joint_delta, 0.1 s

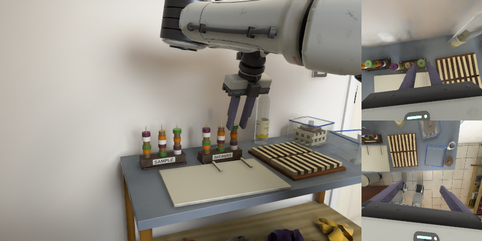R joints 126 31 -99 96 -59 97 -116, 422 -127 299, 0 0 -100, 0 -100 0, 128. L joints 98 35 -102 87 79 -75 65, 603 198 114, 33 6 -94, 19 -98 0, 35. Torso joints 286. Base. Camera -153 477 343, 96 -13 -26, -14 -99 -1

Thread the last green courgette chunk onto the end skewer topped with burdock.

R500500500501500500500500 L526529485595499488563510
